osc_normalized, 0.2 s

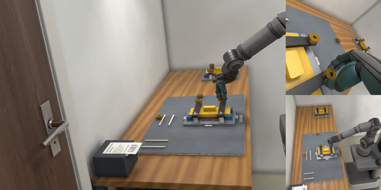R 397 -73 832, -1 0 -100, 43 -90 -1, 21, tips 12 23 104, 21 57 105, 6 57 106. Base. Camera 285 1287 1338, 30 -90 -31, -95 -27 -14

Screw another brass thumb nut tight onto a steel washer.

[0.009, -0.002, 0.011, 0.000, -0.012, -0.558, 0.85, 0.000, 0.000, 0.000, 0.000, 0.000, 0.000, 0.000, 0.000, 0.000, 0.000, 0.000, 0.000]
